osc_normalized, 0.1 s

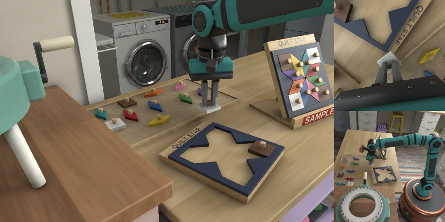R 743 67 85, 1 0 -100, 39 92 0, 14. Base. Camera 185 498 418, 78 -42 -46, -48 -88 -3

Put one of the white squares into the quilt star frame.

[-0.120, 0.038, -0.011, 0.003, 0.004, 0.019, 1.00, 0.000, 0.000, 0.000]
